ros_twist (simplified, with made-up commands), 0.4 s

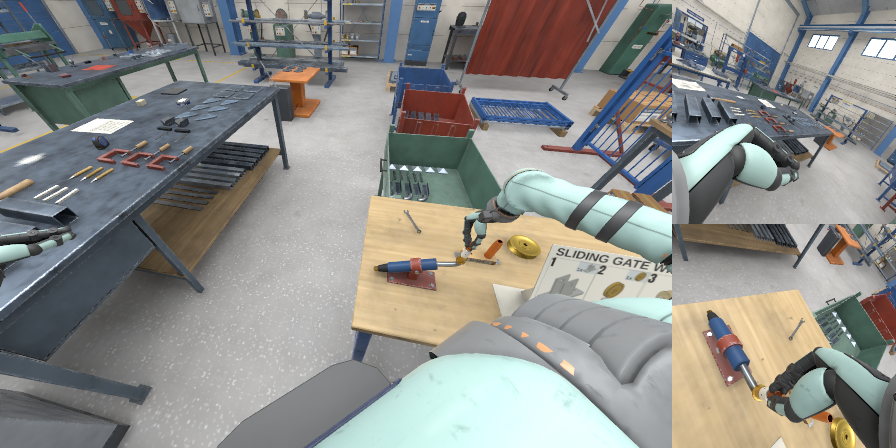R 226 -540 210, -35 15 -93, 86 -35 -38, 5, tips 13 29 104, 20 43 105, 5 50 107. L 523 257 380, 47 -83 -31, -87 -50 0, 0, tips 12 -34 104, 20 -40 105, 5 -41 105. Base. Head -29 46. Camera 69 -38 680, 60 -33 -72, -48 -88 1

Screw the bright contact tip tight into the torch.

right_twist: {linear: {x: 0.000, y: -0.002, z: 0.001}, angular: {x: 0.00, y: -0.02, z: -1.60}}
right_gripper: {position: 0.000}
right_thumb: {thumb_x: 0.000, thumb_y: 0.000, thumb_z: 0.000}
right_index: {index_x: 0.000, index_y: 0.000, index_z: 0.000}
right_middle: {middle_x: 0.000, middle_y: 0.000, middle_z: 0.000}
left_twist: {linear: {x: -0.001, y: -0.001, z: 0.001}, angular: {x: 0.00, y: 0.00, z: 0.00}}
left_gripper: {position: 0.000}
left_thumb: {thumb_x: 0.000, thumb_y: 0.000, thumb_z: 0.000}
left_index: {index_x: 0.000, index_y: 0.000, index_z: 0.000}
left_middle: {middle_x: 0.000, middle_y: 0.000, middle_z: 0.000}
cmd_vel: {linear: {x: 0.000, y: 0.000}, angular: {z: 0.000}}
head: {pan: 0.00, tilt: 0.00}
